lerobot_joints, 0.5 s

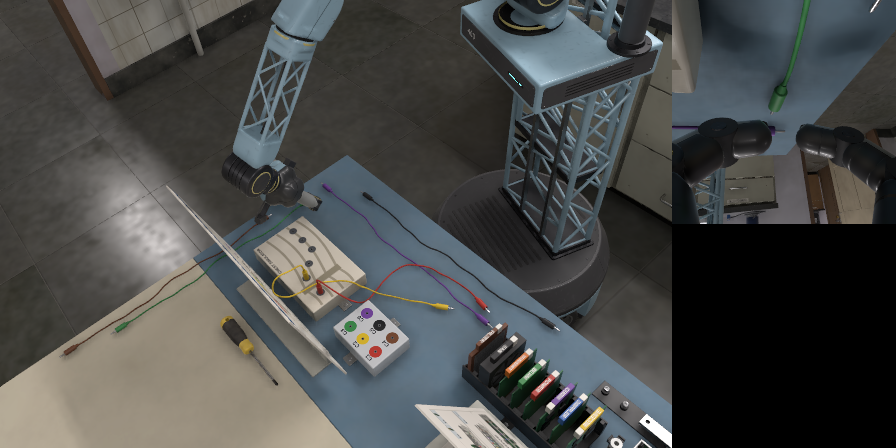R joints -8 61 3 85 -22 66 86, 686 33 41, -41 -38 -83, 52 -84 13, 17, tips 0 -21 158, 30 125 157, 0 19 160, -30 125 156. Torso joints 581. Base. Camera 817 1086 1157, -12 -63 -77, -93 34 -13
{"j1.pos": -8.4, "j2.pos": 61.1, "j3.pos": 3.4, "j4.pos": 84.5, "j5.pos": -22.3, "j6.pos": 66.4, "j7.pos": 86.4, "grip.pos": 11, "thumb_x.pos": 0.0, "thumb_y.pos": -21.4, "thumb_z.pos": 157.8, "index_x.pos": 30.3, "index_y.pos": 125.1, "index_z.pos": 156.7, "middle_x.pos": 0.0, "middle_y.pos": 19.1, "middle_z.pos": 160.0, "ring_x.pos": -30.3, "ring_y.pos": 125.2, "ring_z.pos": 156.3, "t1.pos": 581.5, "forward.pos": 0.0, "left.pos": 0.0, "turn_left.pos": 0.0}

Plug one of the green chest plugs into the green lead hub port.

{"j1.pos": -8.5, "j2.pos": 63.7, "j3.pos": 3.0, "j4.pos": 83.0, "j5.pos": -21.9, "j6.pos": 65.3, "j7.pos": 86.8, "grip.pos": 11, "thumb_x.pos": 0.0, "thumb_y.pos": -21.8, "thumb_z.pos": 157.4, "index_x.pos": 30.3, "index_y.pos": 125.6, "index_z.pos": 156.4, "middle_x.pos": 0.0, "middle_y.pos": 19.0, "middle_z.pos": 160.1, "ring_x.pos": -30.3, "ring_y.pos": 125.3, "ring_z.pos": 156.3, "t1.pos": 581.4, "forward.pos": 0.0, "left.pos": 0.0, "turn_left.pos": 0.0}
